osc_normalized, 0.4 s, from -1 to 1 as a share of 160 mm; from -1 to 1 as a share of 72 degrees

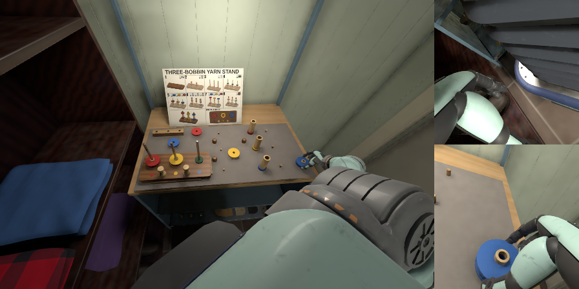R 145 -616 852, 33 19 -92, 50 -86 1, 35, tips 13 7 104, 13 73 105, 5 36 54. L 39 246 467, -25 13 -96, -85 44 28, 81, tips 13 10 103, 18 -89 104, 3 -90 105. Base. Head -36 48. Camera 84 -47 1435, 50 -39 -77, -58 -81 3

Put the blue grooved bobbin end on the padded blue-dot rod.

[0.191, 0.231, 0.246, -0.002, 0.000, 0.142, 0.50, 0.000, 0.000, 0.000, 0.000, 0.000, 0.000, 0.000, 0.003, -0.006, 0.000, 0.000, 0.000, 0.000, 0.000, 0.000, -1.00, 0.000, 0.000, 0.000, 0.000, 0.000, 0.000, 0.000, 0.000, 0.000, 0.000, 0.000, 0.000, 0.000, 0.000]
